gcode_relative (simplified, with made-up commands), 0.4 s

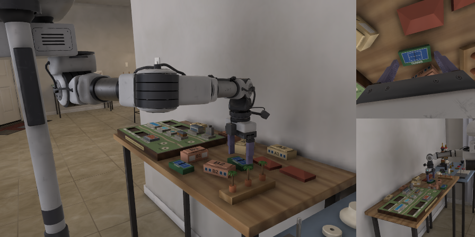R 689 -238 859, 0 1 -100, -17 -99 -1, 93. Base. Camera 97 -851 1178, 49 84 -21, 86 -51 -5

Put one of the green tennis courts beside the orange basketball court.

G91 G1 X0.0 Y-0.1 Z-15.3
